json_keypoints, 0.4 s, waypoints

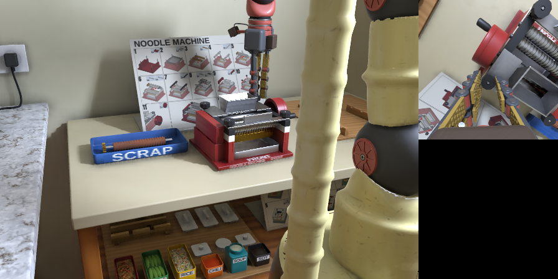R 613 -47 135, -1 0 -100, -66 75 1, 26. Camera -359 430 432, 87 -30 -38, -32 -95 0
{"arm": {"points": [614.9, -47.3, 255.2, 628.6, -64.0, 134.9, 598.2, -29.6, 135.5]}}

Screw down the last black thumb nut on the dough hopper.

{"arm": {"points": [617.2, -46.2, 255.0, 623.4, -74.8, 134.7, 608.0, -15.8, 135.3]}}
